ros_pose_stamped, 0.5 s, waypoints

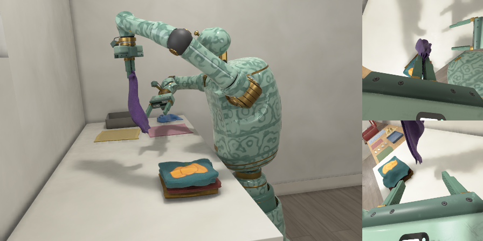R 425 -47 1010, 41 77 -48, 83 -54 -16, 90. L 522 59 1201, 0 1 -100, -87 -49 0, 5. Base. Camera 506 1371 1282, -13 -97 -22, -99 15 -6
right_pose: {position: {x: 0.4254, y: -0.0468, z: 1.0101}, orientation: {x: -0.774, y: -0.373, z: -0.413, w: 0.302}}
right_gripper: {position: 0.0896}
left_pose: {position: {x: 0.5220, y: 0.0593, z: 1.2005}, orientation: {x: -0.864, y: 0.503, z: 0.001, w: 0.004}}
left_gripper: {position: 0.0049}
base: {forward: 0.0000, left: 0.0000, turn_left: 0.000}

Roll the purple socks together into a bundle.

right_pose: {position: {x: 0.4249, y: -0.0475, z: 1.0094}, orientation: {x: -0.774, y: -0.373, z: -0.413, w: 0.302}}
left_pose: {position: {x: 0.5217, y: 0.0573, z: 1.2005}, orientation: {x: -0.855, y: 0.518, z: 0.001, w: 0.003}}
left_gripper: {position: 0.0001}
base: {forward: 0.0000, left: -0.0005, turn_left: 0.000}
